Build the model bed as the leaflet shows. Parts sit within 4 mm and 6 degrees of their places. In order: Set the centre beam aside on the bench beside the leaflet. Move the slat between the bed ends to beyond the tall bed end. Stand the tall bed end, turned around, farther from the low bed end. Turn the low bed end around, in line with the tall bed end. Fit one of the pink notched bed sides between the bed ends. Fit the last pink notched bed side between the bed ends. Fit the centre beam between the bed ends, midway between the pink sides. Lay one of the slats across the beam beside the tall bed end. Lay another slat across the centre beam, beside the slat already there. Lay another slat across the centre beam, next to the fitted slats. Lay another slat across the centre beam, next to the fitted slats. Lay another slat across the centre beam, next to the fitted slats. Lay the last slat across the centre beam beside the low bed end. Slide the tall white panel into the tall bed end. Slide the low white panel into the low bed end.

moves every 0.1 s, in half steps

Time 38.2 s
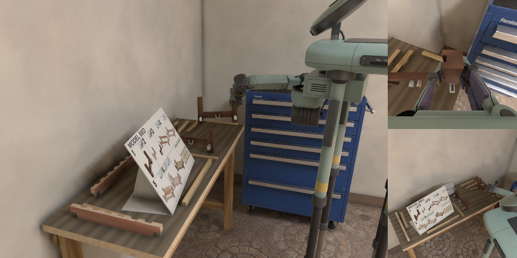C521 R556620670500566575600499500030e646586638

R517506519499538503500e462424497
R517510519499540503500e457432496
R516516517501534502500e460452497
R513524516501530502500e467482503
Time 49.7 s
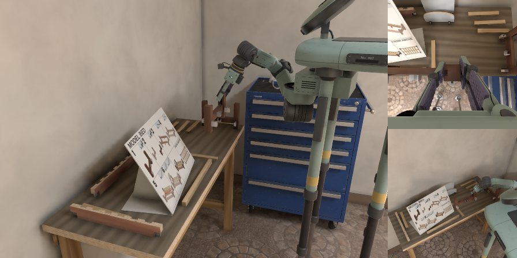C521 R529590603455588518535499594029e614570651

B552467501
B553467501
R499500498498500501500 B549469500
B541473500
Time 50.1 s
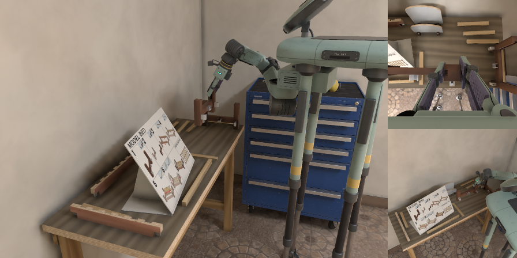C521 R519590623455588517535499594029e603570674

B529481500
B518489500
hold
hold
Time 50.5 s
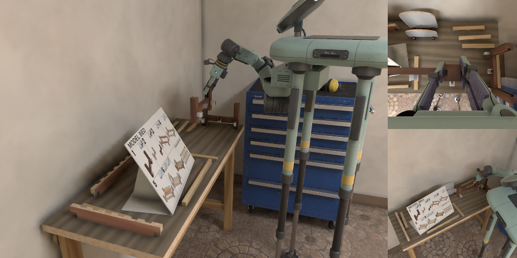C521 R515590633455588517535500594029e599570684

hold
hold
hold
hold
hold
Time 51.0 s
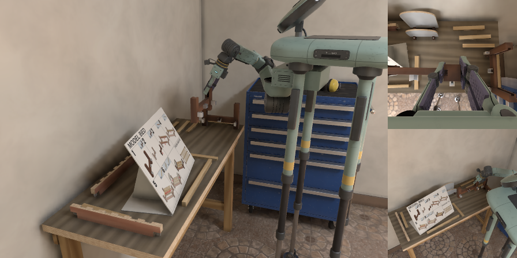C521 R515590632455588517535499594029e599570683

R499484507498494501500
R494470518497486499500
R491466530497476499500e518510501
R490472537499470498500e527510502
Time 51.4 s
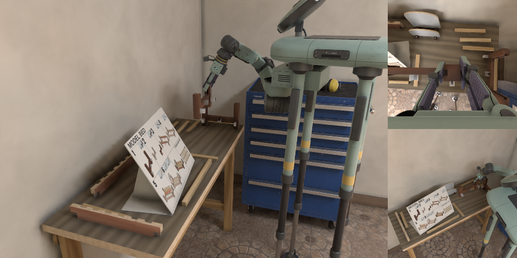C521 R514586635455588512526500597029e600572684

R487474542499466498500e519520505
R487476542497464499500e503530507
R487478540497462499500e504522505
R488480538500462500500e509508501
